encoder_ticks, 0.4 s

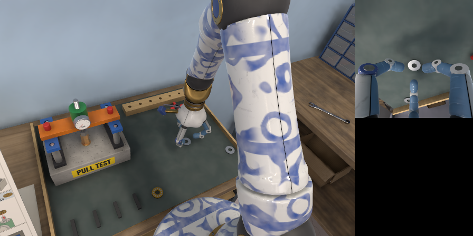R joints 2 34 -15 119 17 30 30, 443 -105 821, -1 0 -100, 51 -86 -1, 39, tips 0 -30 133, 23 13 132, -23 13 131. Torso joints 516. Base. Camera 42 229 1453, 56 -40 -73, -47 -88 11
2072,2433,1872,3397,2236,2393,2386,39,0,-30,133,23,13,132,-23,13,131,516,0,0,2048

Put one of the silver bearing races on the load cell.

2085,2449,1884,3394,2249,2381,2378,42,0,-29,132,26,15,132,-25,14,132,516,0,0,2048
